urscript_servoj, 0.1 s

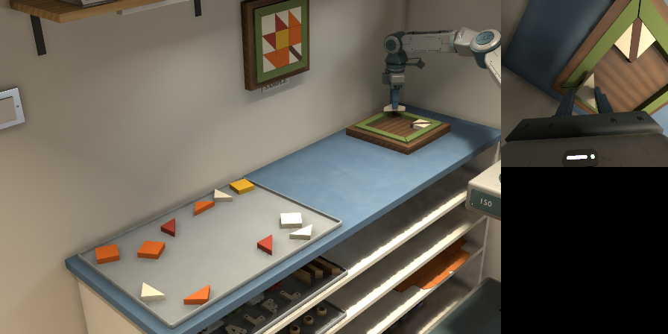R joints -45 -71 -118 55 -58 80 -43, -194 -628 76, 0 1 -100, 71 71 1, 38. Torso joints 443. Base. Camera 1659 617 918, -60 -66 -44, -72 69 -5
servoj([-0.7832, -1.2348, -2.0644, 0.9599, -1.0049, 1.4003, -0.7507])
rq_move(167)
set_torso([0.443])
set_base([0.000, 0.000, 0.0000])

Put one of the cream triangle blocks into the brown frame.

servoj([-0.7691, -1.2327, -2.0695, 1.0071, -1.0151, 1.3680, -0.7253])
rq_move(176)
set_base([0.000, 0.000, 0.0001])
